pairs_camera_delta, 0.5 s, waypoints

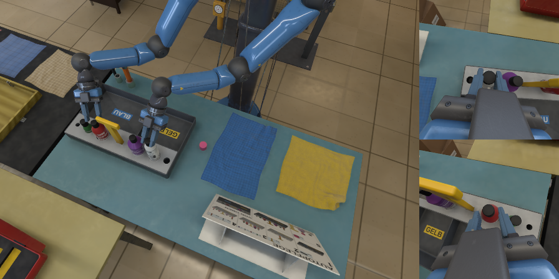R -487 -90 1059, 3 93 37, -100 5 -6, 41. L -239 8 986, -31 87 39, -90 -40 18, 27. Base. Camera 1911, 2 -45 -89

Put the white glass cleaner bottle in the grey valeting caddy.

R: position x=-4 y=-110 z=+27 rotation rx=+0.1 ry=+7.0 rz=+13.3 | L: position x=+0 y=+21 z=+42 grip=-27 | base forward=+0 left=+0 turn_left=+0.0
